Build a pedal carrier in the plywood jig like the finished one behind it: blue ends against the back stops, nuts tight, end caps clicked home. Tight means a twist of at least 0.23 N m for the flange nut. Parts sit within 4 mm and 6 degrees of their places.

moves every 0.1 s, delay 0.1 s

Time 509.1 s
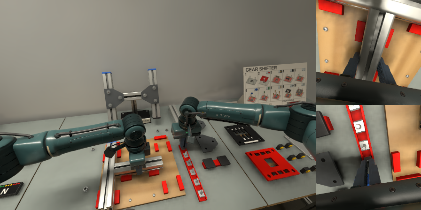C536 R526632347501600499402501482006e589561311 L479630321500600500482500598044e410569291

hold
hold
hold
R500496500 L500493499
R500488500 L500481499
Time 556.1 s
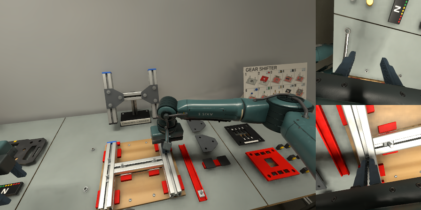C536 R505624334501600500402501482006e577558317 L400604292500600500482500598058e362548226

hold
R500496500
R500488500
R504483495500500500504
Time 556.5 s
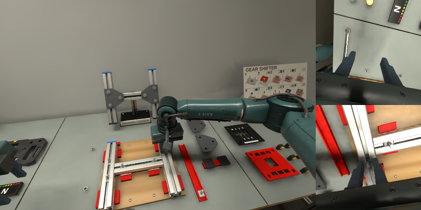C536 R505623334501600500402501482022e577558317 L400604292500600500482500598058e362548226

R511483488
R520489477
R530497465e532495486
R537504457e540497480
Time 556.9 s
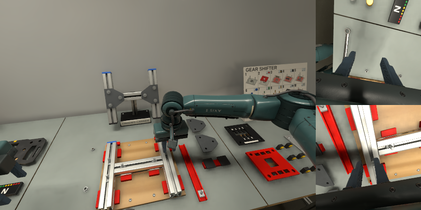C536 R509617330501600500402501482026e582555315 L400604292500600500482500598058e362548226

R539505455
R538505455
R537505456
R531508465
